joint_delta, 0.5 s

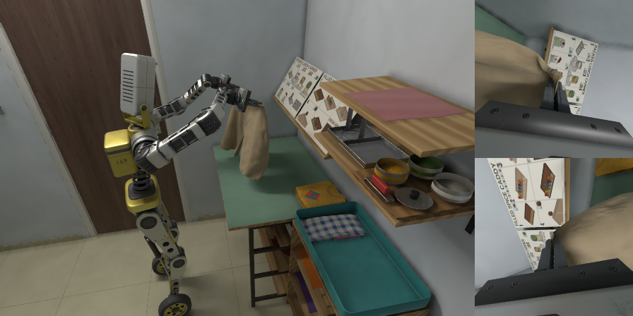R joints 119 15 -102 81 53 -68 -14, 644 -36 1307, 93 -3 -38, -38 -5 -92, 4. L joints 79 40 -43 94 33 -80 -59, 643 274 1308, 92 10 -38, 38 -9 92, 4. Torso joints 480. Base. Camera 72 -1263 1826, 28 80 -53, 93 -36 -5

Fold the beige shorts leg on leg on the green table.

R389378472173447690418502 L517379460209418732451501 B500500500
